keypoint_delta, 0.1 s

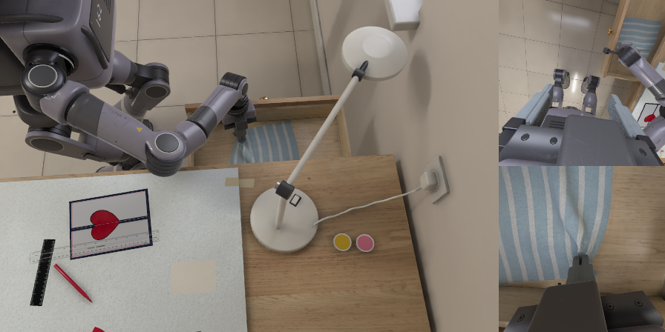R -37 1170 582, 7 97 -22, -96 0 -29, 3. L -121 722 795, 0 100 0, 6 0 -100, 94. Camera 1186, -1 92 38, 100 1 0

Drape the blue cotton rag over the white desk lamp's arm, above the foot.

R500470499495500499504500501 L501500500
